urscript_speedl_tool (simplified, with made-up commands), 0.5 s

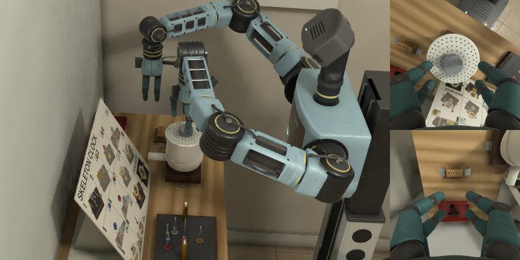R -74 1039 1602, 0 100 0, -1 0 -100, 34, tips 18 -25 131, 19 25 131, -19 25 131, -19 -25 131. L 37 1009 1420, 0 100 0, 44 0 -90, 73, tips 19 45 131, 19 -44 131, -19 -45 131, -19 45 131. Base. Camera 1214, 4 59 80, 100 -6 0

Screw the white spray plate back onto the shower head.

right: speedl(in_tool([0.000, 0.001, 0.000, 0.00, 0.00, 0.00]), a=5)
right: rq_move(178)
right: set_thumb([0.000, 0.000, 0.000])
right: set_index([0.000, 0.000, 0.000])
right: set_middle([0.000, 0.000, 0.000])
right: set_ring([0.000, 0.000, 0.000])
left: speedl(in_tool([-0.051, 0.093, -0.073, -0.01, 0.01, -0.36]), a=5)
left: rq_move(85)
left: set_thumb([0.000, 0.000, 0.000])
left: set_index([0.000, 0.000, 0.000])
left: set_middle([0.000, 0.000, 0.000])
left: set_ring([0.000, 0.000, 0.000])
set_base([0.000, 0.000, 0.000])
